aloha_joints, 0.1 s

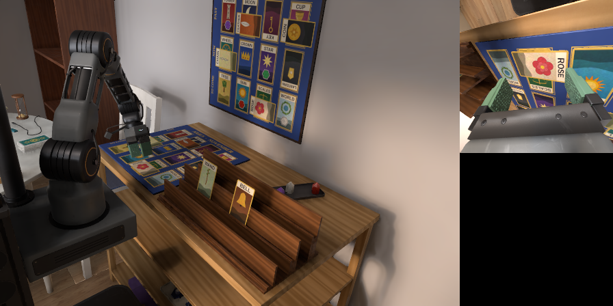R joints -44 30 111 -20 59 58, 367 219 62, 0 -42 -91, 0 91 -42, 94. Torso joints 432. Base. Camera -162 -832 635, 62 65 -44, 75 -66 6
[-0.767, 0.518, 1.935, -0.354, 1.029, 1.008, 1.00, 0.432, 0.000, 0.000, 0.000]

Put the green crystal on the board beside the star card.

[-0.732, 0.487, 1.946, -0.353, 1.040, 0.986, 0.57, 0.432, 0.000, 0.000, -0.001]
